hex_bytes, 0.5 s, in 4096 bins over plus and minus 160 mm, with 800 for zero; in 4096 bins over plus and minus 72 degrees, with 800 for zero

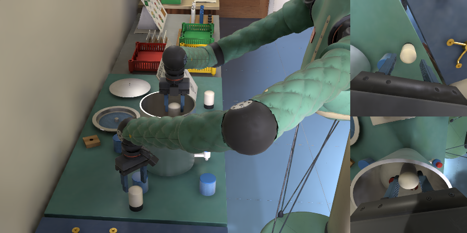R -1 842 1454, 0 100 0, 100 0 -3, 46. L -132 953 1144, 0 100 1, -76 0 -65, 63. Base. Camera 1058, 0 52 86, 100 0 0

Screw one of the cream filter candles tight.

80580380180180282C7A58008008008008008006DD800800800
